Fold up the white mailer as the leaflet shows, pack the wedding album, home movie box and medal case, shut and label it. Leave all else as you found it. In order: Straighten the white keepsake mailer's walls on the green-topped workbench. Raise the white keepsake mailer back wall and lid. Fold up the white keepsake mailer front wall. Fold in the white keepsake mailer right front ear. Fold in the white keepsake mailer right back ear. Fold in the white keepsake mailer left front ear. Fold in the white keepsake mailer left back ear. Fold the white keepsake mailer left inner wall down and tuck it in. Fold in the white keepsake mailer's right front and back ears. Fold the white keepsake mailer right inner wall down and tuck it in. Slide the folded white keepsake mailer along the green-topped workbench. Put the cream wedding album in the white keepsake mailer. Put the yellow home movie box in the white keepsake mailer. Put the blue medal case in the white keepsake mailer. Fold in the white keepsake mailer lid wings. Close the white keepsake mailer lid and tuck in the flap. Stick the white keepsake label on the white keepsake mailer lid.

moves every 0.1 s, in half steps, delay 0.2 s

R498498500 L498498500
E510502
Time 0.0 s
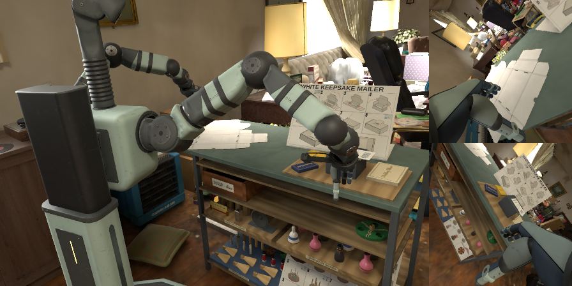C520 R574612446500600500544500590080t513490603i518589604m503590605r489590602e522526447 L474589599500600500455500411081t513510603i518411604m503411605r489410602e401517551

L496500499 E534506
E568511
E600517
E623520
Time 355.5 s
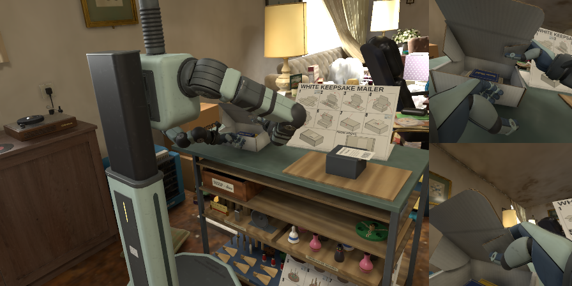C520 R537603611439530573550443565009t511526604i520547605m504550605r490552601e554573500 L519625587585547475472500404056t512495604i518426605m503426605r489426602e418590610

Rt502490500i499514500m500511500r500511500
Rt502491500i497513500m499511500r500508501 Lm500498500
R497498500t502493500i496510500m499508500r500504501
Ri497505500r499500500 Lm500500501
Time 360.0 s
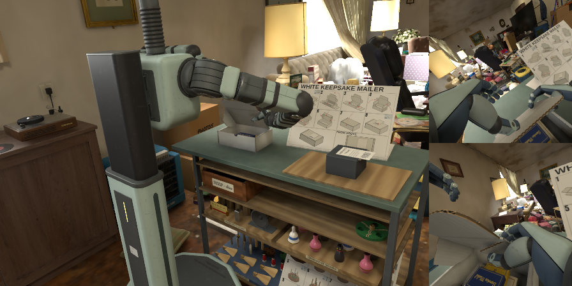C520 R538605612431537562562486578021t512523605i518556605m504558606r490564603e559563499 L522574617538591484430517430057t513495604i518426605m504426605r489426602e423525632

L489538464
L474540472
L478546479501500499500
Rt501496500i500503501m500502500r500495500 L488554487504500496500e496546504
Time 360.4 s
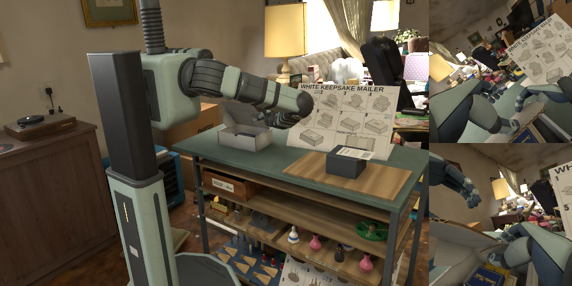C520 R538605612430537562561486578021t512523605i518556605m503557606r490564603e559563499 L529582609536592487429518432056t513495604i518426605m504426605r489426602e435527630

Rt502494500i500505501m500504500r500497499 L496558496507500493500
Rt503494499i500504500r500496499 L504558507510500491500t499503501
Rt505498500 L508552515512500489500
Rt506501500r500496499 L505536512509500492500t498503501
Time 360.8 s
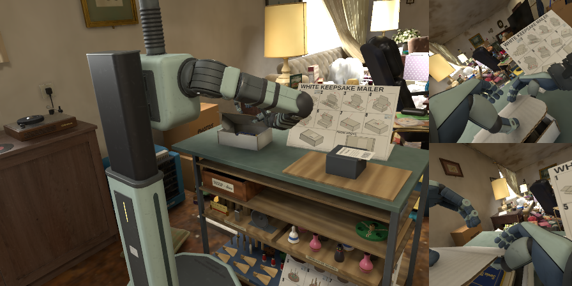C520 R539606612431537562562486577025t510520605i518558606m503558606r489564603e559564499 L527591606538592489430520432054t513493604i518426605m504426605r489426602e434535630

Rt509502500
Rt509503500r500495499 Lt495499500
Rt510504500
Rt510505500r499494499 Lt495499499
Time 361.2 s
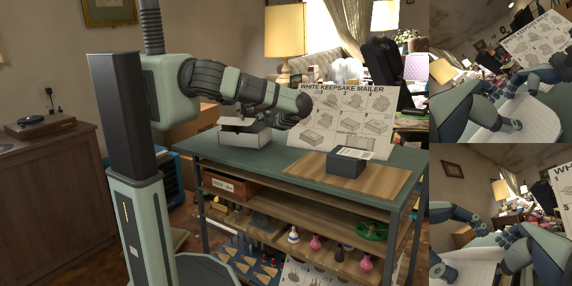C520 R539605612431536562562485577034t508514604i518561605m503561606r490563602e559564499 L528598608543590494431528433058t515497605i518426605m504426605r489426602e432540631

Rt510505500 Lt495498499
Rt510506500r499493499 Lt494498499
Rt510506500
Rt510507500r500493499
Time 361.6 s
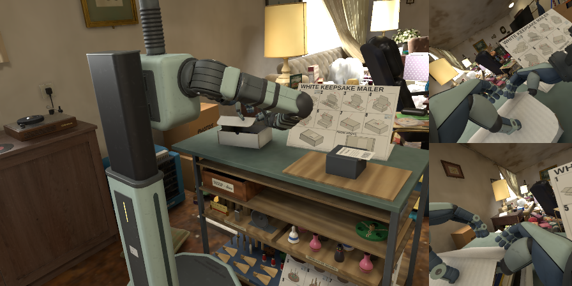C520 R539605612431536562561485577033t510515604i518561605m503561606r490563602e559564499 L529598608543590494431529433057t515496605i518426605m504426605r489426602e432540631

Rt510507500
Rt510507500r500493498 Lt495500500
Rt510507500r500492498 Lt495501500
hold
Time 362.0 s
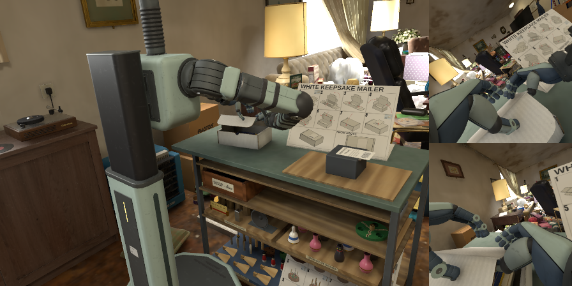C520 R539605612431536562561485577032t511516604i518561605m503561606r489563603e559564499 L529598608543590494431529433055t513494604i518426605m504426605r489426602e432540631

Rt510507499
Rr501493498 Lt496502500
hold
Rr500492498 Lt497501500
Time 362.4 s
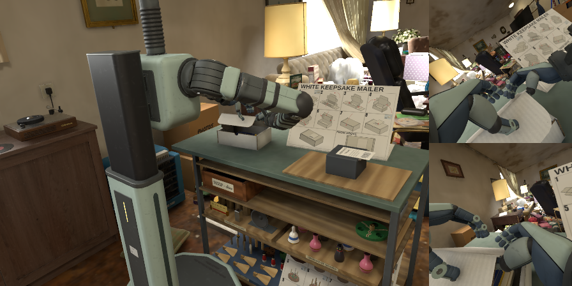C520 R539605612431537562561485577030t513517605i518561605m503561606r489562602e559564499 L529599608543590494431529433056t511494604i518426605m504426605r489426602e432540631

Rr500493499
Rt508505499i500501500m500501500r500494499 Lt498500500
R500496503t508501499i500505500m500505500r500498499
R503496506t507499499i500505500r500500499 L497498500t499499500
R503496506t507499499r500501500 L496478498499496501500
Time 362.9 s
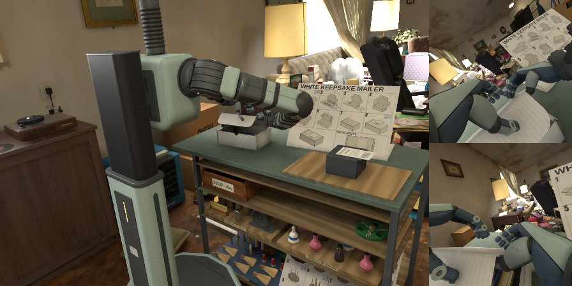C520 R539605612431537562561485578030t514518605i518561605m503561606r490561602e559564499 L528599608543590494431529433057t511496604i518426605m504426605r489426602e432540631

R504496504t506499499r499502500 L496458496496492504500
R501498501t503499499r499503500 L493450493490486509500t500499500
Rt501499500 L493454493487482512500t500499500
Rt499499500r500503500 L494470497492488510500t501500500e527486491
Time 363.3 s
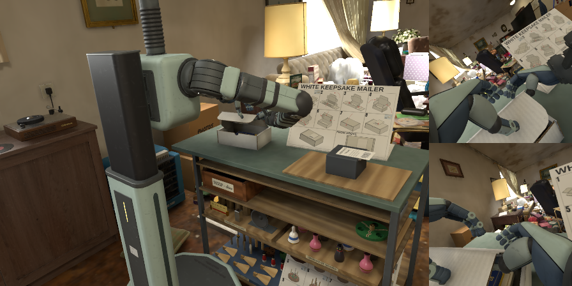C520 R539604613431537562561486578038t517515604i518566605m503565606r490562602e559563500 L528596608543590494432527432057t511496604i518426605m504426605r489426602e434538630

Rt498499500 Le511498498
Rt497500500 Lt502500500
Rr500500501
Rt497500501
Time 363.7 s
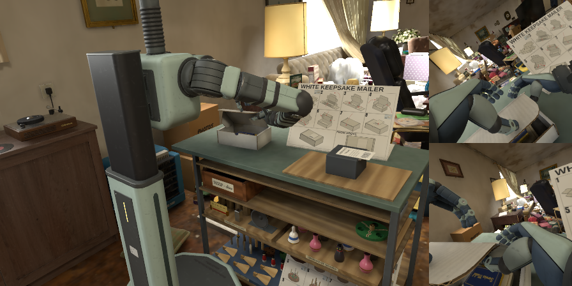C520 R540604613431537562562486578040t517513604i518566605m503565606r490567602e559563500 L527589607537593491437517424056t511494604i518426605m504426605r489426602e439534628

hold
Rt498501501r499498500 Lt500501500
hold
Rt499501500m500499500r499499500
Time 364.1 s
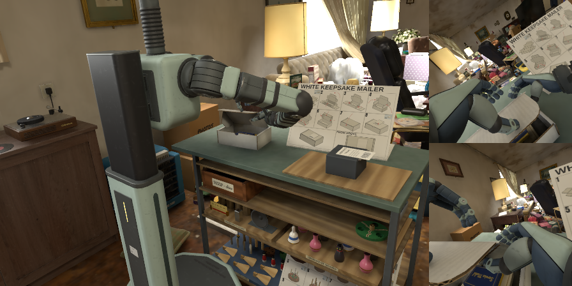C520 R540604613431537562562486578041t514512605i518566605m503565606r490568603e559563500 L527589607537593491437518424055t513494604i518426605m504426605r489426602e439533628

R499502501504500499500i500496500m500495499
R499502501510498496500i500495500m500494499
R500504503513496494500i500495500m500494500
R500504503513496494500i500495500m500495500
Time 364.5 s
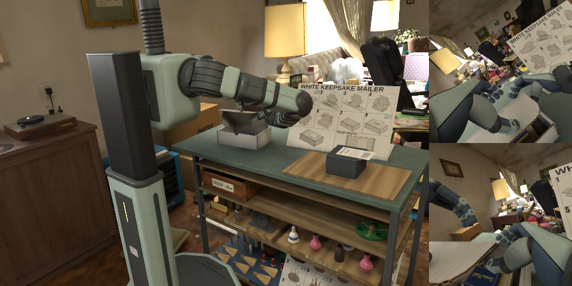C520 R540604613431537562562485577041t512512605i518566605m503565606r489568602e559564500 L527589607537593491437518424056t512495604i518426605m504426605r489426602e439533628

R500502503514496495500i500495500m500498500
R500502503514496495500i500495500m500501500r501500500
R501504504513498494500i500495500
R501502504515498492500i500495500
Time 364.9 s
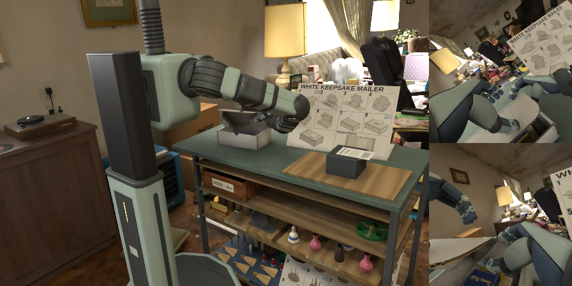C520 R540605614430533564558474577034t512512605i518558605m503558605r489567603e557567502 L527589607537593491437518424056t513495604i518426605m504426605r489426602e439533628

R498502504516496494500i500495500
R500502503514496495500t500501500i500495500
R500502503510498496500i500495500
Ri500494500
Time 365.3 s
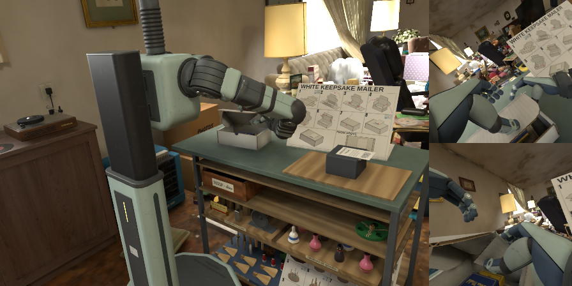C520 R541606615430530565555464575031t512512605i518552605m503560605r490567602e554571504 L527589607537593491437518424056t513495604i518426605m504426605r489426602e439533628

R497498500501500499500t500503500i500498500
Rt501517497i499493497m500496499r500498499
Rt503529492i499486493m500492497r500496499
Rt504533488i499481490m500490496r500495499
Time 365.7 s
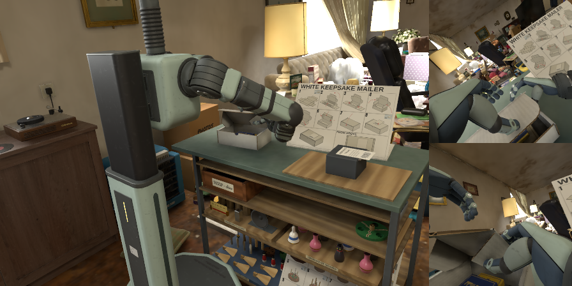C520 R541607615430528566554459574030t512511605i518548606m503560605r490567602e553573505 L527589607537593491437518424056t513495604i518426605m504426605r489426602e439533628

Rt502521492m500494498r500496500
Rt502518493i498481491m500494499r500496500
Rt503519493i499479490m500494500r500497500 L494510500503502497500
Rt503521492i499478490m500494499r500496500 L490526501509506492500
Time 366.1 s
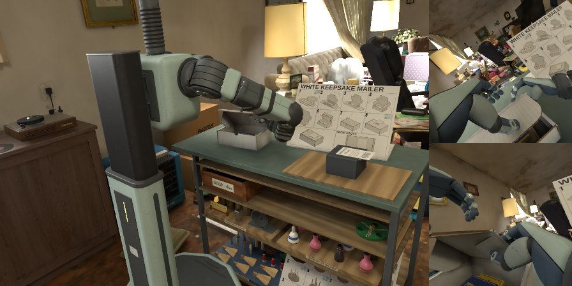C520 R541607616430528566553459574005t512529602i516544604m503550602r490562601e553573505 L527589607537593491437518424056t513495604i518426605m504426605r489426602e439533628

Rt504524490i498478489m501493498 L487536501515506487500
Rt504526489i497479489m501493498r500497500 L490540501518504484500
Rt505527488r500497500 L497540500519502483500
L501538501519500483500t498499500e507488499
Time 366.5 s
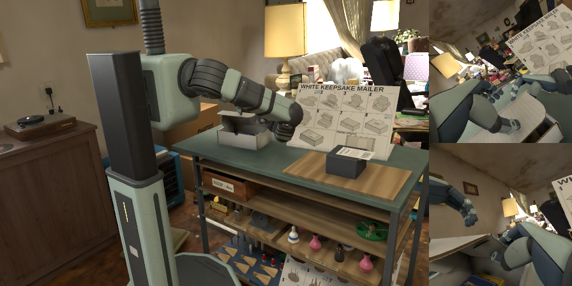C520 R541607615430528566553459574004t511527603i517540605m503547603r490558602e553573505 L526593607541591495436525428056t514495604i518426605m504426605r489426602e435538630

Rt507528487m500493496r500497499 L501530507519498483500e536458492
L501516510515498489500t497498500
hold
Lt496498500
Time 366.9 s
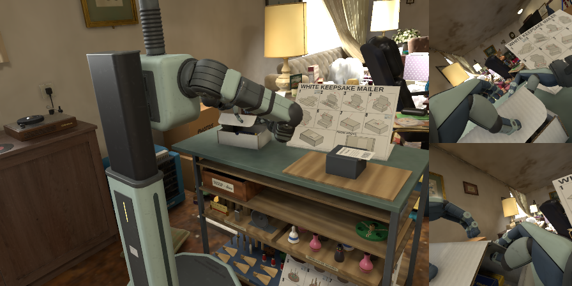C520 R541607616430528566554459574003t509527603i518538604m504547604r490555601e553573505 L526601608552585507440542432057t515496604i518426605m504426605r489426602e436537630

Rt510529487i497483490m500492496 Lt495498500
hold
L500506500503500497500t495498500
L501516504506498495500t495498500
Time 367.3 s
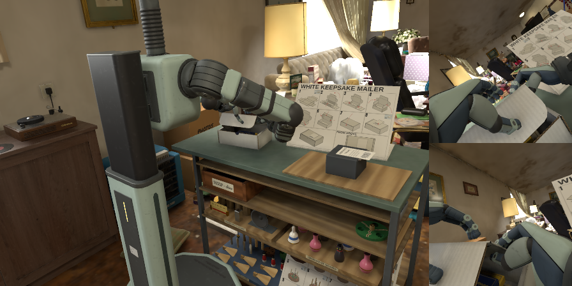C520 R541607616430528566554459574003t509526603i518538604m504547604r490555601e553573505 L526601609553584509441545433057t515495605i518426605m504426605r489426602e437535629

Rt510529486m500491495r500499500 L504520510507498493500
L509518516509498495500
L512512519509498495500
L510510520509500492500e535496485
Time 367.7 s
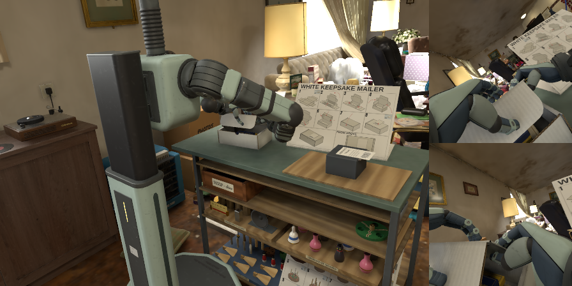C520 R541607616430528566553459574003t509526603i518538604m504547604r490554601e553573505 L527604610556582512443548434056t512495605i518426605m504426605r489426602e443532627

Rt510528487r500498500 L509506516507500493500e528498486
L505502509t498499500
Lt499499500
Ri497481489m500491495r500498500
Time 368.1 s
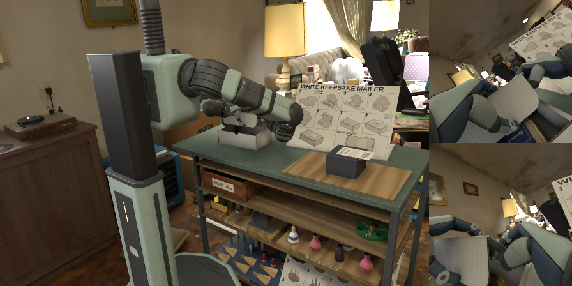C520 R541607616430528566554459574003t511527603i518539605m504546603r490553601e553573505 L529606614559579516445554436056t511495605i518426605m504426605r489426602e449531624

Lt500499500
R496502496500500500500 L500500500500504500500
R493506493503500497500 L499500501497508503500t501499500
R491512490504500496500t510528487m500491494r500498500 L500504500493508507500t501498500
R488516489503500494500 L499506499490504509500
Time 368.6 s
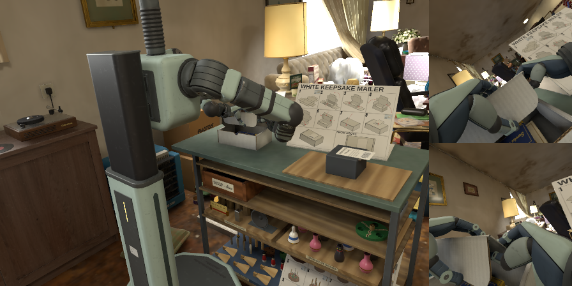C520 R541607616430528566554458573003t511527603i518539605m504546603r490552601e553573505 L529606614559579516445554436057t511496604i518426605m504426605r489426602e449531624

R488518489502498496500 L497508497488502511500
R488522489502498496500r500497499 L496510496487500512500t501496500
R488524489502500496500 L496510496484500512500t501495500
R491524490500500497500 L496510496485500511500
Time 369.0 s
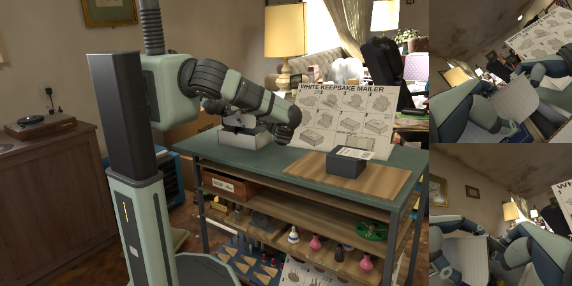C520 R540608614432527568552453571004t511527603i518540605m502547603r490552602e552575505 L529608614554584508439545435058t512497604i518426605m504426605r489426602e443532627

R491526490499498499500 L496512496487500512500t501494500
R489526491499498499500 L496510496488500511500
R492524494499500499500i498483491m502488494 L494508497491500508500
Lt501494500
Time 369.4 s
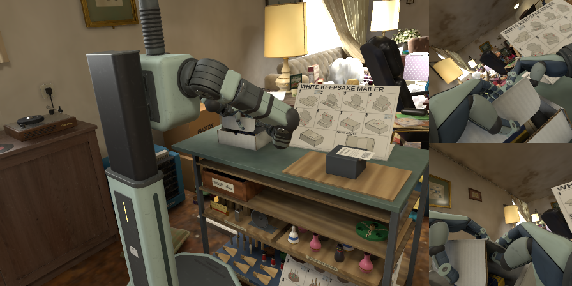C520 R539610613432526569550448569004t510526604i518539604m502548603r490553602e550577506 L528611612546589499435533431058t512497604i518426605m504426605r489426602e440535628

hold
Lm499503500r500502500
Rt512529486i498484491m500488493
Rt507516495i499492496m500494497r500497499 L500504500497500503500t500494501
R497512497493502504500t501500500i500501500m501500500r501500500 L500506500493502507500
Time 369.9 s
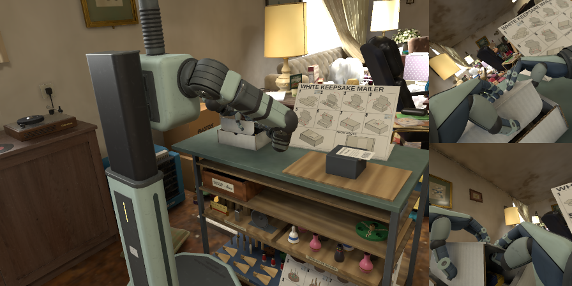C520 R539611613433526570550446568004t510526604i517538604m504548603r490554602e549579506 L527612612543590496434528430058t513496604i518426605m504425605r490425602e439536629

R500512497t501500500r500501500 L497506500490502509500t500493501m499504500r500503500
R501508499494504505500t501500500i500501501m501501500r500501500 L497508500488502511500
R503504500m500502500r500501500 L497510500488502511500t500496500i500502500m500502500r500502500e497506500
R504500499497504503500t502501499i500501500r500501500 L496510498491502511500t500492500i500505500m500503500
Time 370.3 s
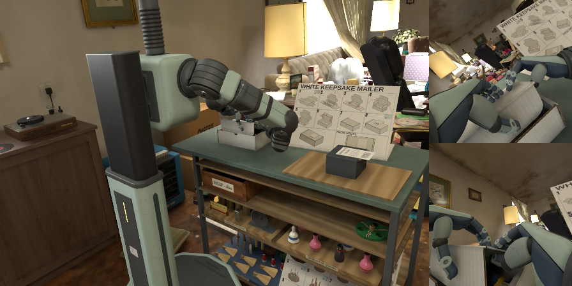C520 R539612612433526570551448568008t509523604i517539604m503548603r491554602e549579505 L527612611540591492433523430058t513496605i518426605m503425605r490425602e439535629

R506500500499506501500t502498499i500508501m500505500r499505500 L496512498492500510500t500493500m500502500
R506498500499506501500t504496499i500514501m500510501r499507500 L497512497490500509500r499502501
R510496493497504503500t505494500i500521501m500513502r499511500 L499512499
R522498483493502504500t506492500i500519500m500514502r500511500 L497512500494500505500t500491500i500502500m499504500
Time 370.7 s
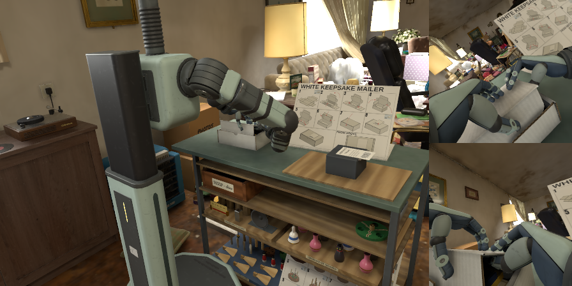C520 R539612613435526571554450568011t509520604i517538604m504550603r491556602e549579505 L527612611535593487431516429057t513496605i518430605m504424605r490424602e439535629

R532500473491500505500t506492500i501515500r500508500 Lt500489500i500503500
R534498472493500507500r500503500 Lt500488499i500503500m499505500
R532498473491500508500m500501500r500499500
R532500473491500508500t501501501m500499500 Lt501490500i500499500r499502501
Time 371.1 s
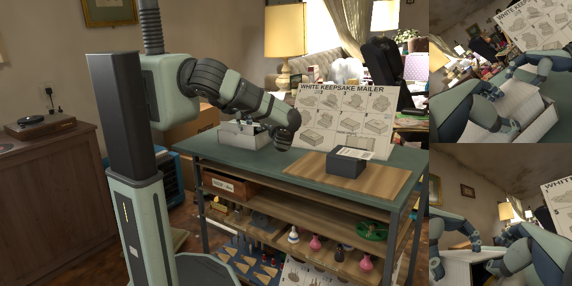C520 R544612609436528572557455568043t513508604i517562606m504567605r490570602e551577501 L527612611533593485431513429056t512497605i518433605m504424605r490424602e439535628

R531494472487500506500t498504501i500501500m500498500r500498500 Lt501493500i500498500m500504500
R533484470478502506500t497505501r500497500e526460460 Lt500495500i500497500r499501500
R531476469474504504500t498505500 Lt500496500i500497500m500503500
R531474469474504504500 Lt500496500
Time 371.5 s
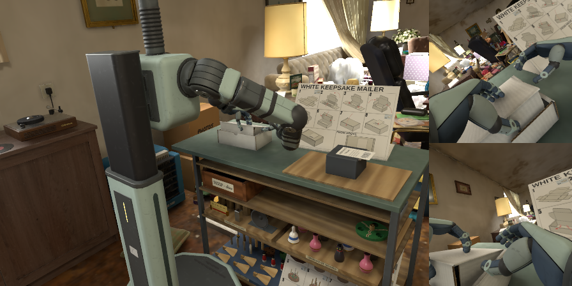C520 R551612603434529570560463571045t515508604i518565606m504567605r490569602e555572496 L527613611532593485431513429055t512496604i518433605m504424605r490424602e439535628

R524480476479502503500 Lt500496500i500498500
R511490488 Lr499502501
R500496497497500500500 Lt500495500
hold
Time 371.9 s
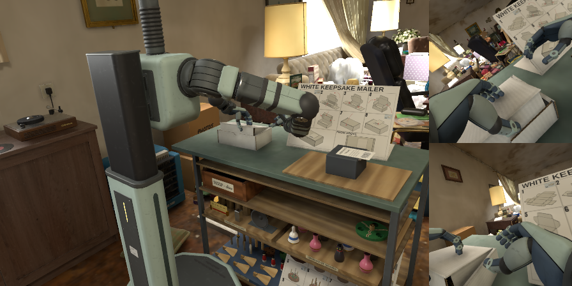C520 R558607597435539565562478575040t513513605i518566606m504566605r490567602e560562487 L527613611532593485431512429059t512499604i518430605m504424605r490424601e439535628

Li500501500
hold
R499500501
R497502503 Li500499500r499501500
R496502504 Lt500496500
R497500503
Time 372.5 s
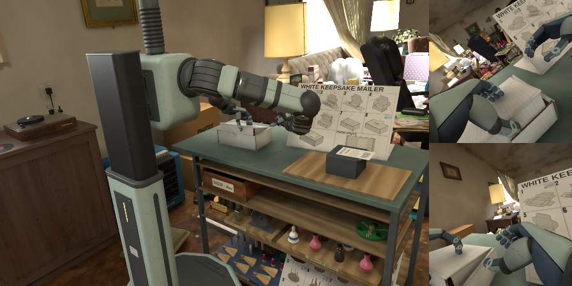C520 R558607597435540565562479575040t513513604i518566606m504566605r490567602e561561487 L527613611532594485431512429059t512499604i518430605m504425605r490424602e439535628

hold
hold
R496490487506492489500t500503500i500496500m500497500r500497500 L499504496497502506500t500497501i500499501m499501501
R494482476512482478500i500497500m500499500r500496500 L497504494494500511500t500500501i500495501m499498501r499498501
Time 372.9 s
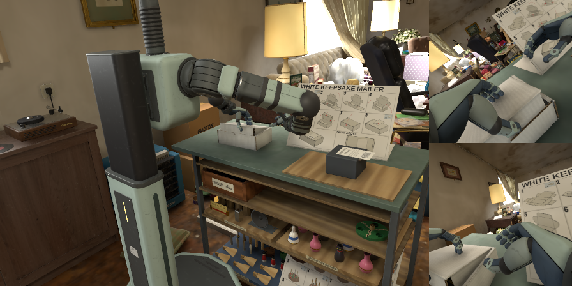C520 R558607597435540565562479575040t513513604i518566606m504566605r490567602e561561487 L527613611532593484431512429059t512499604i518429605m504425605r490424601e439535628

R494480470517478474500t500514498i500492499m500496500 L498504491492500515500t500504500i500490500m500494500r499496500
R497480470517478474500t499502500i500499500m500498500 L496504493492500518500t500505500i500490499m500493500r500495500
R494480470517478474500t500506499i500496499m500497499 L496504493492500521500m500494500r500495500
R493478471517476474500t500496501i500502500m500499500 L497508494493500522500m500496500r500495500
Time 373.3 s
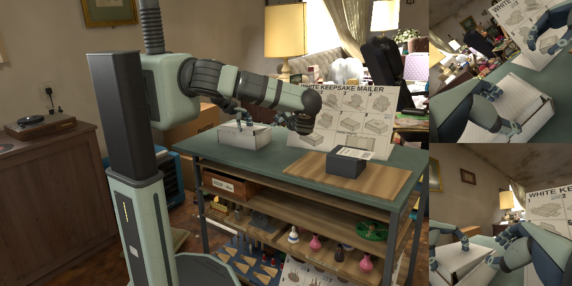C520 R557604592434544561548463579028t513521604i518560605m504563605r490563602e561559485 L526614610524595481430504429067t512501605i518422606m504421605r490421602e442534627

R496482471516476472500 L501508499495502521500
R497482473516478472500 L503512500495502521500r500499500
R494484473517478474500 L501514501493502520500m499499501r500501500
R494482473517478474500 L500514500495502518500
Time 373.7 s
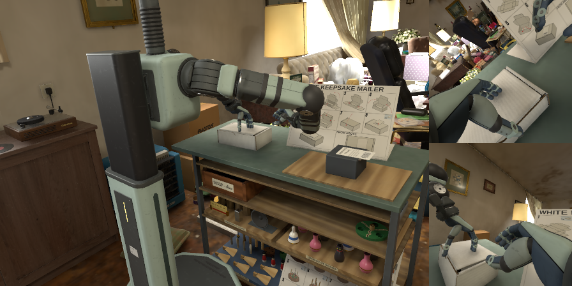C520 R557600586433551555526446580030t513518605i518561605m504562605r490563602e562556483 L526615609509597477430490429074t512504604i518417605m504417605r490416602e447532625

R496486474517478474500
R500488476517478474500
R500492479514476474500
R500490479515476472500
